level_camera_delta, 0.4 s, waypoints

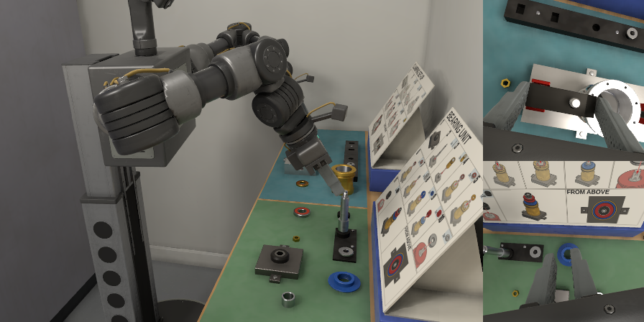R 172 364 753, 54 84 1, 1 0 -100, 19. L 228 466 1537, 46 88 -13, -27 0 -96, 80. Base. Camera 608, -1 37 93, 100 4 0

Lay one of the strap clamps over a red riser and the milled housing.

R500500500 L498494501500500500515 B500500500
